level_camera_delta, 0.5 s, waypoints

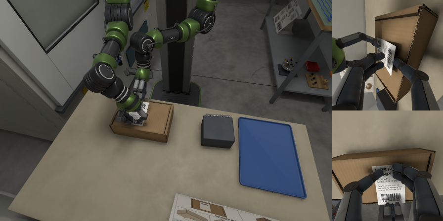R -155 581 364, -1 100 -2, -98 -1 20, 19, tips 0 -18 143, 12 18 144, -12 18 145. L -140 568 457, -17 58 -80, 12 81 57, 17, tips 0 19 147, 12 -14 146, -12 -14 146. Base. Camera 1472, -4 82 58, 100 4 0

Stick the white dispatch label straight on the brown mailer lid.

R498512502501500501511t500495503i500505502m500505502 L510502548493500501501t500500500i500500500m500500500 B500500500
